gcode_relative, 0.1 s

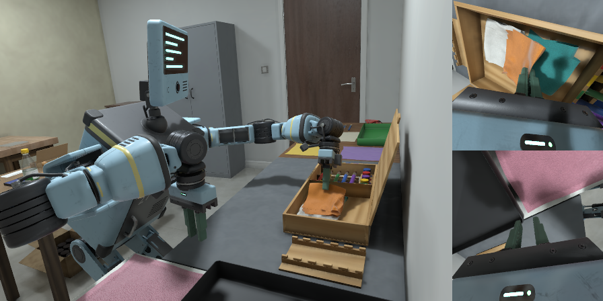R 438 -252 135, 0 0 -100, -97 25 0, 24. L 647 244 77, -1 -44 -90, 2 90 -44, 2. Base. Camera 821 -790 495, -45 86 -25, 89 45 -9

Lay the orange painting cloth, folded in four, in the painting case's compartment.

T2 G91 G1 X-0.1 Y7.0 Z-3.6 A-1.0 B0.1 C0.0 S0.0
